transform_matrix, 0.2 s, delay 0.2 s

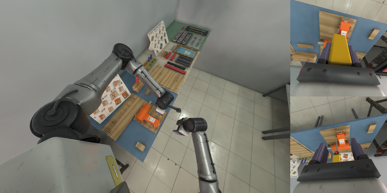R 459 58 1097, -12 23 -97, -89 -45 0, 66. L 421 212 1115, 0 0 -100, -88 -47 0, 42. Base. Head 59 61. Camera 195 56 1768, 26 42 -87, 85 -52 0
right matrix: 0.438 -0.892 -0.116 0.459 -0.862 -0.453 0.227 0.058 -0.255 0.000 -0.967 1.097; gripper: 0.066
left matrix: 0.472 -0.881 -0.001 0.421 -0.881 -0.472 0.000 0.212 -0.001 0.001 -1.000 1.115; gripper: 0.042
base: 0.000 0.000 0.000
head: 1.021 1.057

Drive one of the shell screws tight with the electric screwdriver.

right matrix: 0.437 -0.892 -0.116 0.459 -0.862 -0.452 0.228 0.058 -0.255 0.000 -0.967 1.097
left matrix: 0.472 -0.882 -0.002 0.421 -0.882 -0.472 -0.002 0.206 0.001 0.002 -1.000 1.107; gripper: 0.032
